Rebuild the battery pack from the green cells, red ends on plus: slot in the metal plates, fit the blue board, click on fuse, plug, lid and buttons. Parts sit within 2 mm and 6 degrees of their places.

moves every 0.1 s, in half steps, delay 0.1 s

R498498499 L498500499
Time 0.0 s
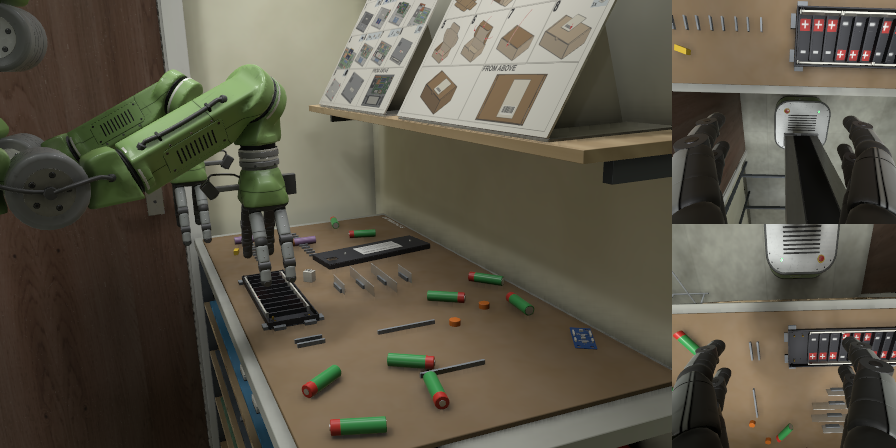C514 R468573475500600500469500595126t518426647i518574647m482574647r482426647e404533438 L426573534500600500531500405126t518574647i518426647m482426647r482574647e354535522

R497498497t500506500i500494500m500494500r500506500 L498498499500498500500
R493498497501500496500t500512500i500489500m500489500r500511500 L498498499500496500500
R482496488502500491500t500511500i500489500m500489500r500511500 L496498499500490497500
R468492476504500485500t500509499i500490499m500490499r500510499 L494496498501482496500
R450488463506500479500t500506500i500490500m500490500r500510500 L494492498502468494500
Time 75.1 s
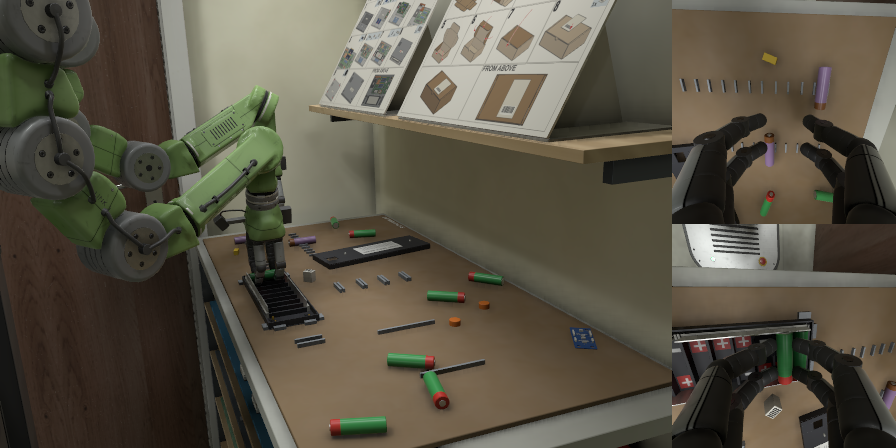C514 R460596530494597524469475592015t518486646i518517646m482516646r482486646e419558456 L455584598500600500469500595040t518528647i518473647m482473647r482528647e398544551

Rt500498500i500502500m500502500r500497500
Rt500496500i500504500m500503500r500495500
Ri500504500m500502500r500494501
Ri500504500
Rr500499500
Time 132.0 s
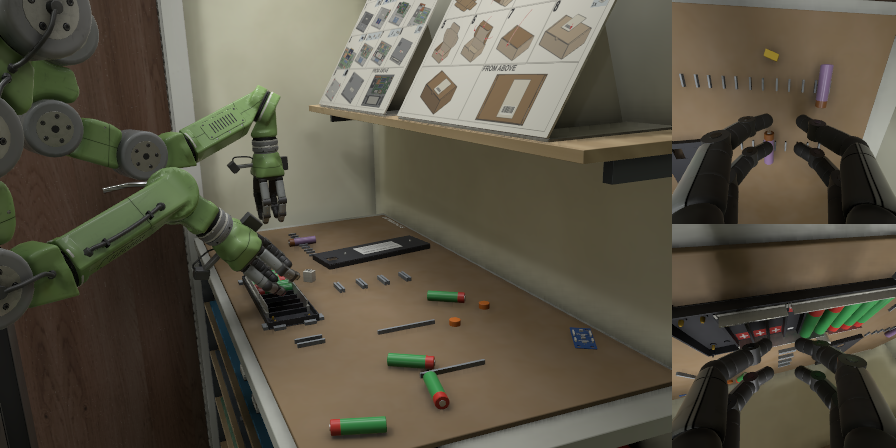C514 R471590502556572540464478591024t519480647i518520646m482520647r482480647e389557416 L456584598500600500467500594025t518521647i518480647m482479647r482520647e398538550

R536500388466508555500
R540500380467510550500
R538502376468512546500
R538502374473512540500
R539502372476512532500
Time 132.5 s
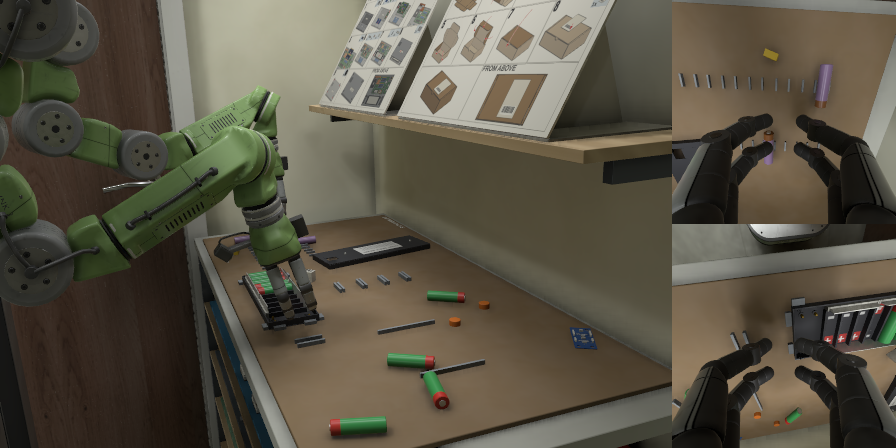C514 R479591473520597515478490597025t519480647i518520646m482520647r482480647e399556436 L456584598500600500467500594025t518521647i518480647m482479647r482520647e398538550

R537504371481512523500
R539504369486512517500
R537504368490512510500
R536506370493510505500
R534506371494510501500
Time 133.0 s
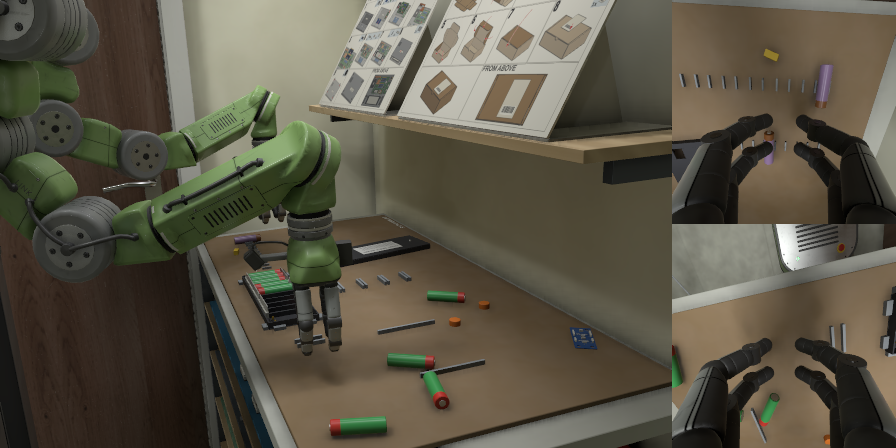C514 R487591443501600503487497599025t519480647i518520646m482520647r482480647e414550439 L456584598500600500467500594025t518521647i518480647m482479647r482520647e397538550

R533504373496510499500
R530504383496510499500
R527502396497510500500
R520502421497508500500
R514500444
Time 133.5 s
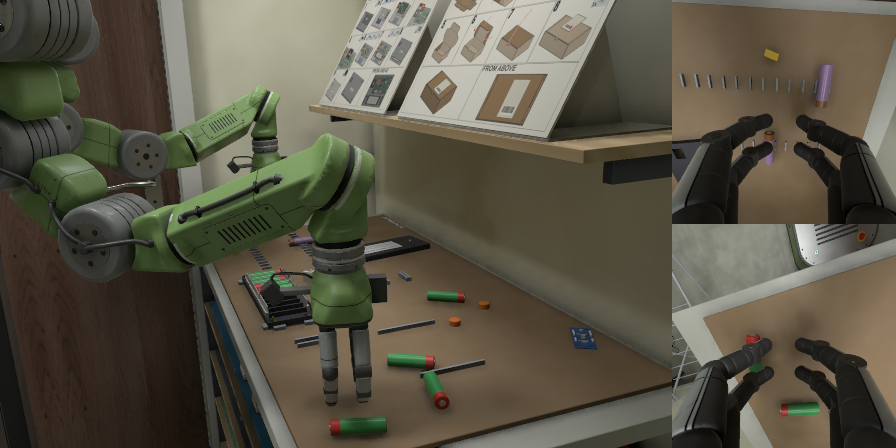C514 R497593410500600502496498600025t519480647i518520646m482520647r482480647e426549433 L456584598500600500467500594025t518521647i518480647m482479647r482520647e397538550

R507502469
R501502486497502500500
hold
hold
hold
